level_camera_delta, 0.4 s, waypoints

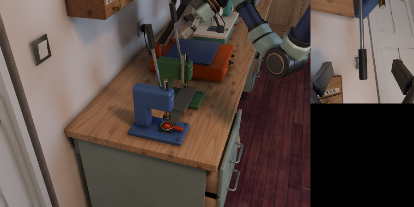R 65 441 1102, -79 59 -16, 15 -8 -99, 96. Base. Camera 830, -2 56 83, 100 4 0

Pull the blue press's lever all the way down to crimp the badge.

done
